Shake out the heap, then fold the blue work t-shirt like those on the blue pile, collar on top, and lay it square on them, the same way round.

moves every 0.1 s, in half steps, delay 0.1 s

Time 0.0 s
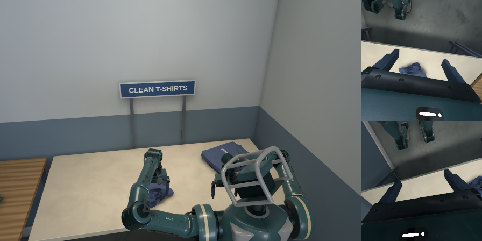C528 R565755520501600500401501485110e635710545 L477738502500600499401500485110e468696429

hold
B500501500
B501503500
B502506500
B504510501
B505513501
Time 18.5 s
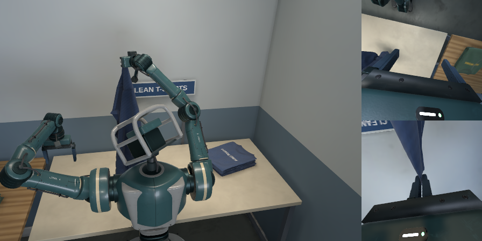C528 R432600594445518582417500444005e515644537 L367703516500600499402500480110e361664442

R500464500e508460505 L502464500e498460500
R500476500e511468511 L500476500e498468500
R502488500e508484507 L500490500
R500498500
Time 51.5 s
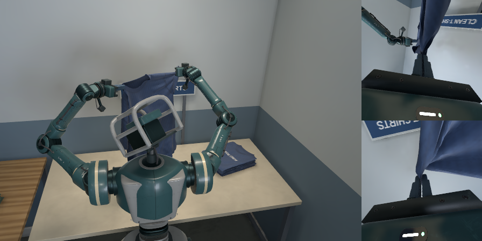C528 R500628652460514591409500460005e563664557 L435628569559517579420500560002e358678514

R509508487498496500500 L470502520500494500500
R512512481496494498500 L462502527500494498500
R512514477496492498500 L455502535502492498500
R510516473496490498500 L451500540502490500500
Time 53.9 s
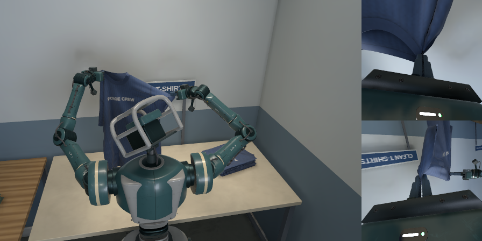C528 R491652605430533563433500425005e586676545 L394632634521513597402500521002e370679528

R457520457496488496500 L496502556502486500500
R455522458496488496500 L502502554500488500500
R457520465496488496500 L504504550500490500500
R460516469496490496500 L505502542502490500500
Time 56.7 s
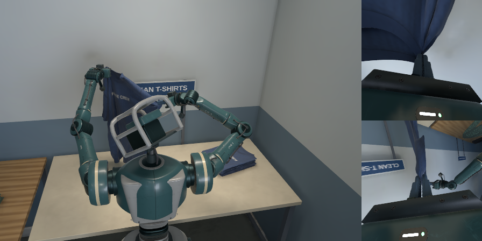C528 R476659592424539552444500417005e582674549 L394634652507512599400500507002e388672538

hold
hold
hold
hold
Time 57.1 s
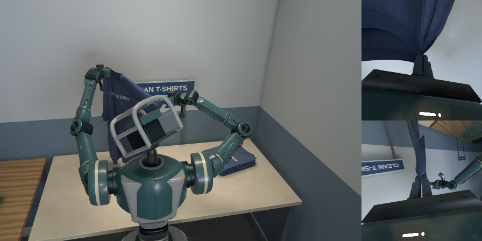C528 R476659592424539552444500417005e582674549 L394633652507512599400500507002e388672538

hold
hold
hold
hold
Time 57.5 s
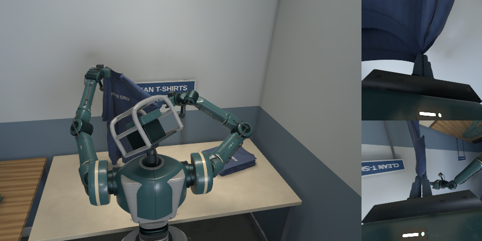C528 R476659592424539552444500417005e582674549 L394633652507512599400500507002e388672538

hold
hold
hold
hold
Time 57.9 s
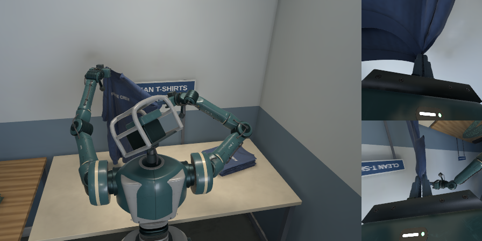C528 R476659592424539552444500417005e582674549 L394633652507512599400500507002e388672538

hold
hold
hold
hold
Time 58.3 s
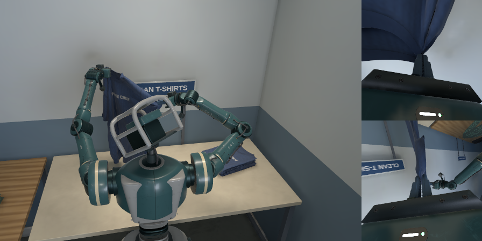C528 R476659592424539552444500417005e582674549 L394633652507512599400500507002e388672538

hold
hold
hold
hold
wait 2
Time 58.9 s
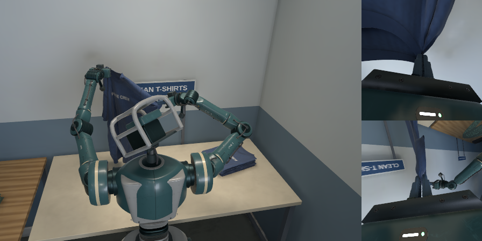C528 R476659592424539552444500417005e582674549 L394633652507512599400500507002e388672538

hold
hold
hold
hold
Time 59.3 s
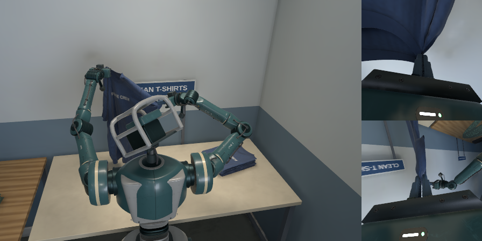C528 R476659592424539552444500417005e582674549 L394633652507512599400500507002e388672538

B499501498
B498503491
B495507479
B492512467
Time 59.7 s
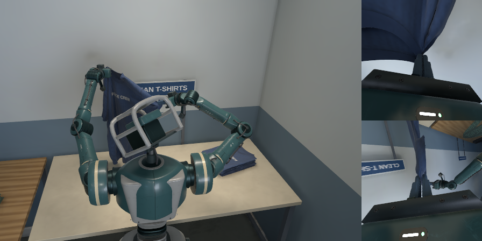C528 R476659592424539553443500418005e582674547 L396634653508512599400500508002e388672538

B488516456
B486519446
B485522437
B483525430
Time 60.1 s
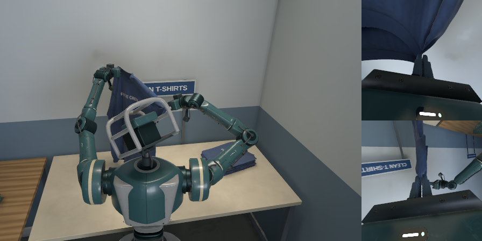C528 R486659585431539562433500426005e586674528 L414634656520512597402500521002e392672543

B482527426
B482528424
B482528424
B482527425
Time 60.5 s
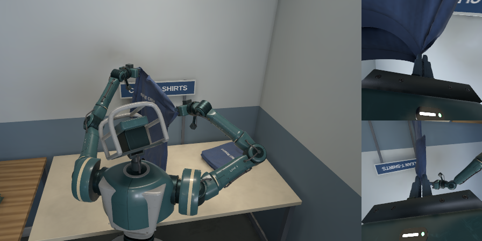C528 R501659571447538575419500442005e585674494 L447633656541512590409500541002e400672551

B483526428
B484524434
B486521442
B488517451
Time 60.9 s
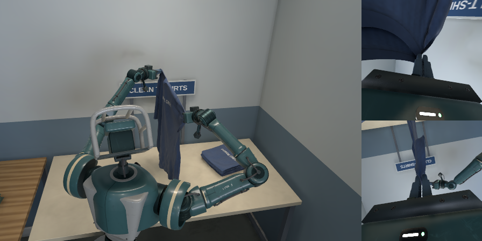C528 R513659555464539585408500461005e578674460 L478633649560512579420500560002e410672557

B490513461
L502500500 B493509473
B496505485
hold
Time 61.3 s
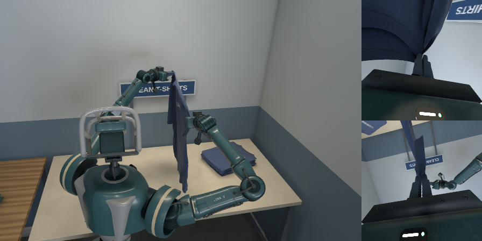C528 R517659544475539589404500473005e571674443 L494633643569512571428500570002e416672559

hold
hold
hold
hold
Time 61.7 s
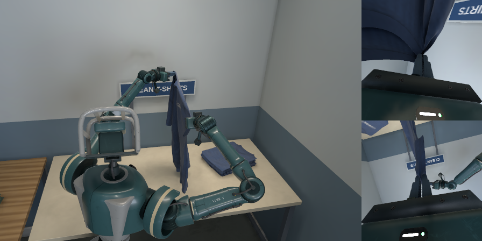C528 R518659544476539589404500473005e570674442 L496633642570512571429500570002e416672560

hold
hold
hold
hold
